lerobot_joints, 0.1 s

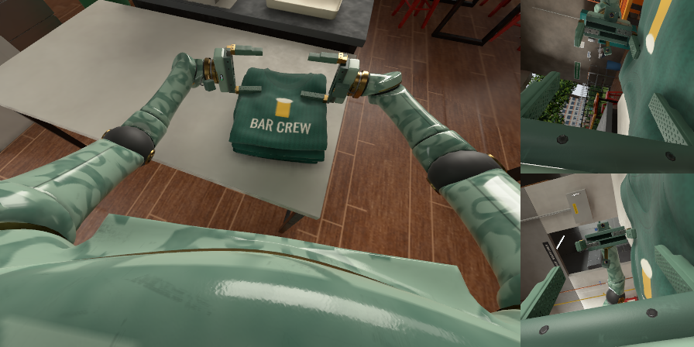R joints 63 23 -52 52 -59 75 -26, 632 -66 135, 13 99 -4, 0 -4 -100, 109. L joints 56 18 -28 52 144 -85 26, 634 84 135, 15 -99 -2, 0 2 -100, 109. Torso joints 275. Base. Head 8 66. Camera 149 8 487, 41 6 -91, 14 -99 0
{"right_j1.pos": 63.3, "right_j2.pos": 23.5, "right_j3.pos": -52.3, "right_j4.pos": 52.1, "right_j5.pos": -59.3, "right_j6.pos": 74.7, "right_j7.pos": -26.5, "right_grip.pos": 99, "left_j1.pos": 55.6, "left_j2.pos": 17.5, "left_j3.pos": -27.7, "left_j4.pos": 52.4, "left_j5.pos": 144.1, "left_j6.pos": -85.1, "left_j7.pos": 25.9, "left_grip.pos": 99, "t1.pos": 275.3, "forward.pos": 0.0, "left.pos": 0.0, "turn_left.pos": 0.0, "pan.pos": 8.1, "tilt.pos": 65.9}

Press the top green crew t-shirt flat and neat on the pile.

{"right_j1.pos": 63.3, "right_j2.pos": 22.9, "right_j3.pos": -52.4, "right_j4.pos": 50.6, "right_j5.pos": -59.4, "right_j6.pos": 75.5, "right_j7.pos": -27.6, "right_grip.pos": 100, "left_j1.pos": 55.8, "left_j2.pos": 17.0, "left_j3.pos": -27.6, "left_j4.pos": 50.5, "left_j5.pos": 144.2, "left_j6.pos": -85.8, "left_j7.pos": 25.0, "left_grip.pos": 100, "t1.pos": 274.5, "forward.pos": 0.0, "left.pos": 0.0, "turn_left.pos": 0.0, "pan.pos": 8.1, "tilt.pos": 65.9}
